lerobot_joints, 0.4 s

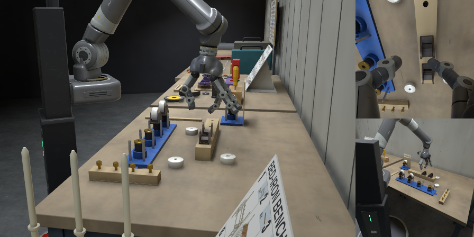R joints 38 28 -20 100 -12 69 -37, 359 -428 149, -10 4 -99, 74 -67 -10, 46, tips 0 -35 176, 30 123 158, 0 34 178, -30 122 160. Torso joints 767. Base. Camera -207 -1558 443, 37 89 -26, 92 -39 -1
{"j1.pos": 37.7, "j2.pos": 28.2, "j3.pos": -19.9, "j4.pos": 100.2, "j5.pos": -11.9, "j6.pos": 68.7, "j7.pos": -36.7, "grip.pos": 30, "thumb_x.pos": 0.0, "thumb_y.pos": -35.4, "thumb_z.pos": 175.7, "index_x.pos": 30.3, "index_y.pos": 123.4, "index_z.pos": 158.2, "middle_x.pos": 0.0, "middle_y.pos": 33.5, "middle_z.pos": 178.1, "ring_x.pos": -30.3, "ring_y.pos": 121.6, "ring_z.pos": 159.8, "t1.pos": 767.1, "forward.pos": 0.0, "left.pos": 0.0, "turn_left.pos": 0.0}

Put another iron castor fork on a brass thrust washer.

{"j1.pos": 41.8, "j2.pos": 29.3, "j3.pos": -16.3, "j4.pos": 101.2, "j5.pos": -6.0, "j6.pos": 59.8, "j7.pos": -45.1, "grip.pos": 30, "thumb_x.pos": 0.0, "thumb_y.pos": -35.5, "thumb_z.pos": 176.1, "index_x.pos": 30.3, "index_y.pos": 125.1, "index_z.pos": 156.6, "middle_x.pos": 0.0, "middle_y.pos": 33.1, "middle_z.pos": 178.3, "ring_x.pos": -30.3, "ring_y.pos": 125.7, "ring_z.pos": 155.8, "t1.pos": 767.2, "forward.pos": 0.2, "left.pos": 0.0, "turn_left.pos": 0.0}
